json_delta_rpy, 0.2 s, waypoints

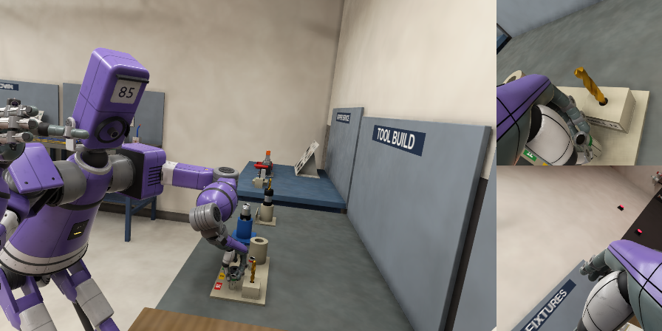R 458 -336 495, 92 39 10, 35 -89 28, 96, tips 15 -12 123, 21 106 124, 4 106 125, -13 107 122. L 518 160 51, 0 0 -100, -40 -92 0, 14, tips 15 -33 124, 24 -62 125, 7 -62 125, -10 -40 63. Base. Camera 915 -634 550, -43 89 -18, 89 45 10

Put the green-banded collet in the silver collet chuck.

{"right": {"position": {"x": 0.1, "y": 0.0, "z": 0.0}}, "left": {"position": {"x": -0.8, "y": 2.1, "z": 11.0}, "grip": 0.00, "thumb": {"thumb_x": 0.6, "thumb_y": -10.5, "thumb_z": -3.8}, "index": {"index_x": -1.1, "index_y": 7.1, "index_z": -2.1}, "middle": {"middle_x": -0.2, "middle_y": 6.2, "middle_z": -2.5}, "ring": {"ring_x": 0.0, "ring_y": 0.0, "ring_z": -2.3}}}
